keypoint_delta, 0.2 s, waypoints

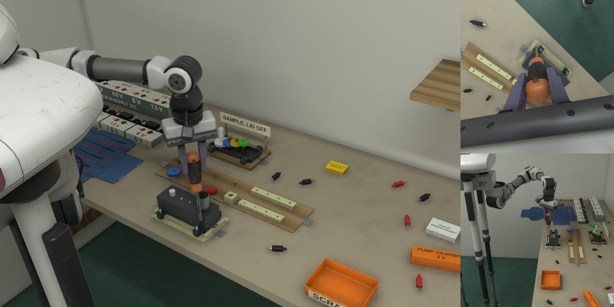R -124 670 987, 0 100 -1, -96 0 -29, 31. Camera 892, -3 55 84, 100 6 0

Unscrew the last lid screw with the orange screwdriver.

R514500494494500477509500523
